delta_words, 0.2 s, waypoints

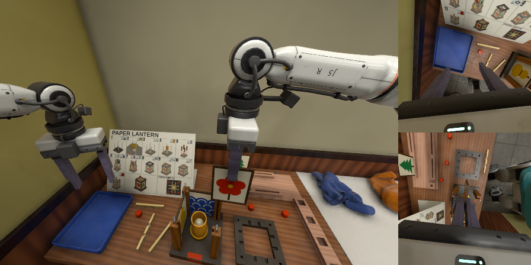R 84 273 263, 1 100 0, -17 0 -99, 5. L -320 348 308, 0 100 0, 96 0 27, 80. Base. Camera 1375, 0 50 87, 100 0 0

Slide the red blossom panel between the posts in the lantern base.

R left 49 up 8 near 10 tipaway 0 open 1 L right 0 tipaway 0 B500500500
